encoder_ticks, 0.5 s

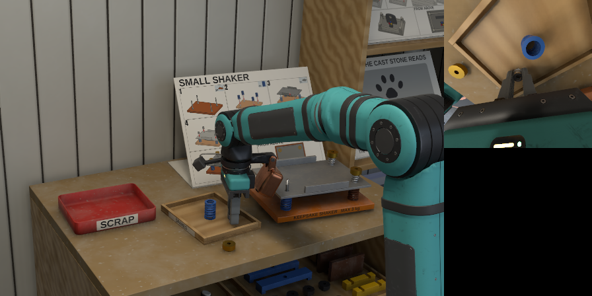R joints 15 6 106 1 68 109, 679 -161 21, 0 0 -100, 82 -57 0, 17. Camera -315 905 762, 65 -67 -36, -71 -71 3
2223,2113,3249,2054,2825,3287,17

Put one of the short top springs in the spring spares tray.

2222,2114,3250,2054,2824,3287,32
